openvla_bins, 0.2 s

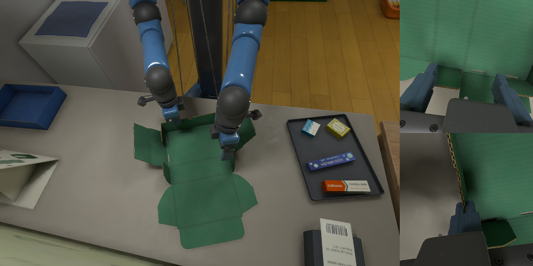R -86 -44 789, 14 49 86, 17 84 -51, 2. L 74 39 684, -2 50 87, -17 -85 49, 81. Base. Camera 719, -9 -48 -87

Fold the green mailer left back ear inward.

128 128 128 128 128 128 1 148 145 134 130 142 120 219 128 128 128
